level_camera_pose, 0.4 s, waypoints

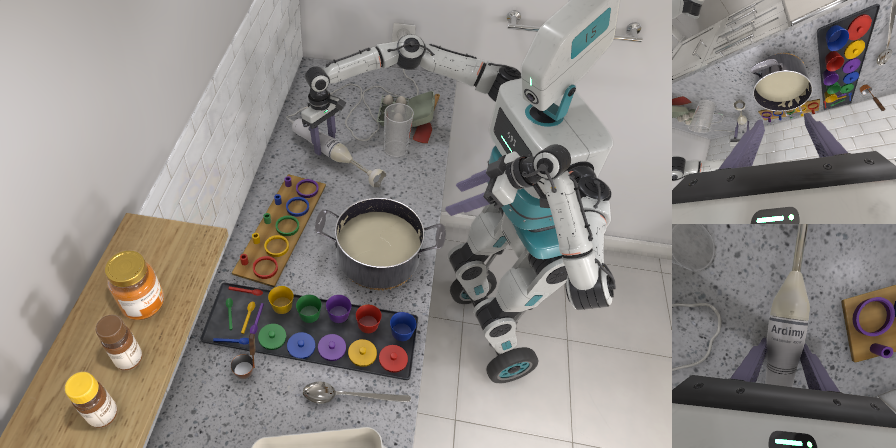R -47 1366 1460, 7 99 -8, -69 0 -72, 58. L 286 1063 951, -61 74 28, -42 0 -91, 75. Base. Camera 2320, -1 77 63, 100 1 0
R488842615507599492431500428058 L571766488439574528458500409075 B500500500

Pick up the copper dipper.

R488847615507600493430500428085 L572766488439574528458500409075
